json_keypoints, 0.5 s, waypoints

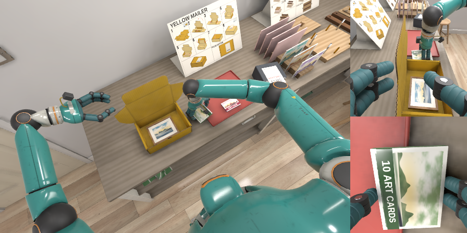R 525 -185 827, 3 -20 -98, -15 97 -20, 78, tips 0 -45 146, 12 50 147, -12 50 147. L 595 170 1099, 2 -91 -42, -100 -1 -2, 36, tips 0 27 146, 12 -26 147, -12 -26 147. Base. Camera 158 69 1609, 45 -15 -88, -48 -87 -11
{"right": {"points": [521.6, -160.7, 944.3, 532.6, -232.2, 836.8, 518.3, -137.4, 816.9], "thumb": [0.0, -45.3, 146.2], "index": [11.5, 49.8, 146.7], "middle": [-11.5, 49.6, 146.8]}, "left": {"points": [593.0, 278.6, 1149.8, 567.3, 169.6, 1098.6, 623.4, 170.2, 1099.7], "thumb": [0.0, 27.4, 145.6], "index": [11.5, -25.9, 146.6], "middle": [-11.5, -25.7, 146.5]}, "base": [0.0, 0.0, 0.000]}

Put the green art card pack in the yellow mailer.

{"right": {"points": [521.1, -161.9, 953.8, 529.7, -225.4, 844.7, 519.4, -147.2, 828.1], "thumb": [0.0, -32.3, 144.6], "index": [11.5, 35.8, 146.4], "middle": [-11.5, 36.7, 146.6]}, "left": {"points": [593.5, 278.4, 1150.1, 567.8, 169.2, 1099.0, 624.0, 169.9, 1100.2], "thumb": [0.0, 27.5, 145.8], "index": [11.5, -26.2, 146.6], "middle": [-11.5, -25.9, 146.5]}, "base": [0.0, -0.1, 0.000]}
